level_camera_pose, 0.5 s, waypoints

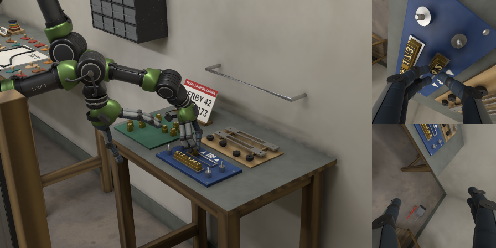R -161 659 1375, 67 74 6, 74 -67 7, 126, tips 0 -75 146, 12 74 147, -12 74 147. L -5 848 1707, 20 92 -33, 47 21 86, 13, tips 0 16 145, 12 -17 147, -12 -10 145. Base. Camera 888, -2 41 91, 100 4 0
R460665594567574506574433507126t500500500i500500500m500500500 L499712677520592467547521586013t500500500i500500500m500500500 B500500500

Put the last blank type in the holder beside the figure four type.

L499707677521592467546521587018t500501500m500494501
